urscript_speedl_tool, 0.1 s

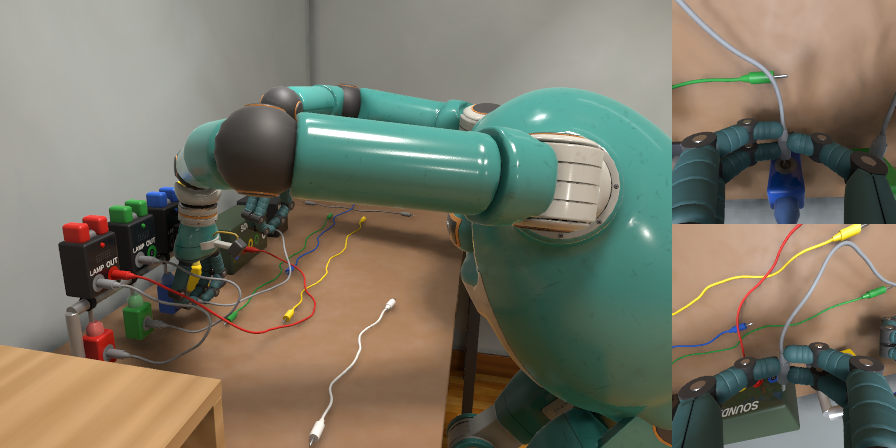R -129 300 958, -14 99 8, -53 -1 -85, 3, tips 0 -11 129, 12 8 130, -12 9 131. L -233 380 806, -10 99 4, -36 0 -93, 3, tips 0 11 130, 12 -9 129, -12 -9 131. Base. Camera 414, 0 29 96, 100 0 0

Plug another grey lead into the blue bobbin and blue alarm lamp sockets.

speedl(in_tool([0.000, 0.000, 0.000, 0.00, 0.00, 0.00]), a=5) # right
rq_move(255) # right
set_thumb([0.000, 0.000, 0.000]) # right
set_index([0.000, 0.000, 0.000]) # right
set_middle([0.000, 0.000, 0.000]) # right
speedl(in_tool([-0.028, 0.000, -0.003, 0.00, 0.00, 0.00]), a=5) # left
rq_move(255) # left
set_thumb([0.000, 0.000, 0.000]) # left
set_index([0.000, 0.000, 0.000]) # left
set_middle([0.000, 0.000, 0.000]) # left
set_base([0.000, 0.000, 0.00])
